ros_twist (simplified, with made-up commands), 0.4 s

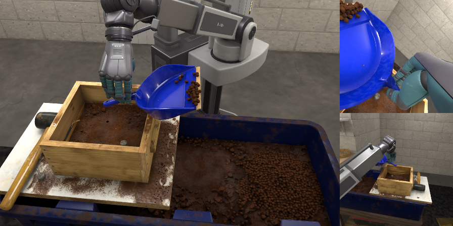R 246 -635 330, 2 -4 -100, 77 -64 4, 16, tips 16 30 122, 20 62 122, 5 61 122, -12 52 118, -28 59 108. Camera 745 -896 781, -57 46 -68, 63 78 -1

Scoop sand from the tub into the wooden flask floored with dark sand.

twist: {linear: {x: -0.209, y: -0.124, z: 0.002}, angular: {x: -0.05, y: 0.07, z: -0.19}}
gripper: {position: 0.001}
thumb: {thumb_x: -0.005, thumb_y: -0.002, thumb_z: 0.004}
index: {index_x: 0.000, index_y: 0.000, index_z: 0.000}
middle: {middle_x: 0.000, middle_y: 0.000, middle_z: 0.000}
ring: {ring_x: 0.000, ring_y: 0.000, ring_z: 0.000}
little: {little_x: 0.000, little_y: 0.000, little_z: 0.000}
